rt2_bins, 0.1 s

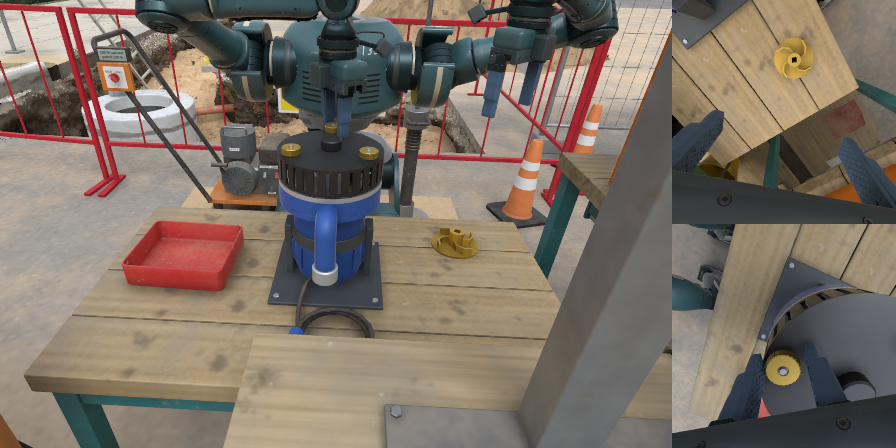R 361 -1 996, 0 0 -100, 81 58 0, 38. L 365 295 1052, 1 -1 -100, -69 72 -1, 110. Base. Camera 1110 24 1260, -85 -2 -53, -4 100 3

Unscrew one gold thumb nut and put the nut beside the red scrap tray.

0 128 128 128 128 128 84 167 128 128 128 128 128 128 0 128 128 128
